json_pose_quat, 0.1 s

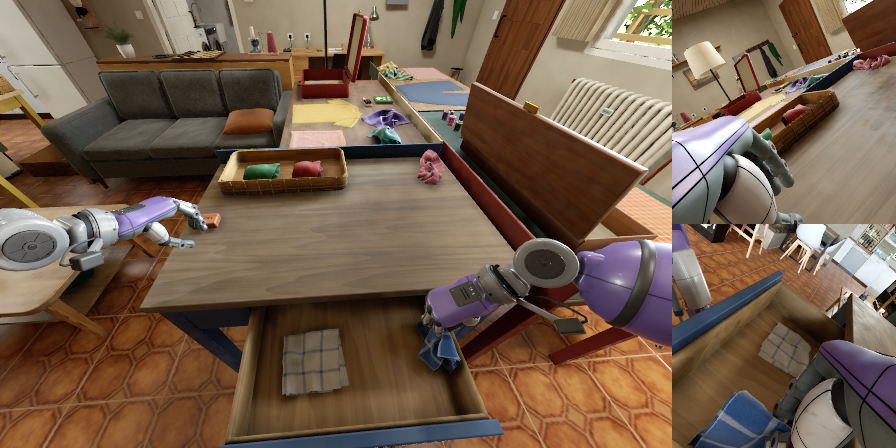R 331 -226 798, 0 -1 -100, -3 100 -1, 0, tips 15 30 124, 22 46 124, 5 44 124, -10 43 56. L 535 271 907, 25 -27 -93, -85 39 -34, 26, tips 15 -26 124, 21 -67 126, 4 -68 125, -13 -68 122. Base. Head -5 45. Camera 182 -7 1266, 70 -6 -71, -9 -100 0
{"right": {"position": [0.331, -0.226, 0.798], "rotation": [0.001, -0.014, 1.000, -0.005], "gripper": 0.000, "thumb": [0.015, 0.030, 0.124], "index": [0.022, 0.046, 0.124], "middle": [0.005, 0.044, 0.124], "ring": [-0.010, 0.043, 0.056]}, "left": {"position": [0.535, 0.271, 0.907], "rotation": [0.033, -0.520, 0.834, -0.183], "gripper": 0.026, "thumb": [0.015, -0.026, 0.124], "index": [0.021, -0.067, 0.126], "middle": [0.004, -0.068, 0.125], "ring": [-0.013, -0.068, 0.122]}, "base": [0.000, 0.000, 0.000], "head": [-0.087, 0.786]}

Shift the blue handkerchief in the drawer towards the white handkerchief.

{"right": {"position": [0.332, -0.233, 0.789], "rotation": [-0.001, -0.010, 1.000, -0.022], "thumb": [0.017, 0.050, 0.117], "index": [0.020, 0.037, 0.121], "middle": [0.005, 0.036, 0.119]}, "left": {"ring": [-0.013, -0.067, 0.122]}, "head": [-0.087, 0.789]}
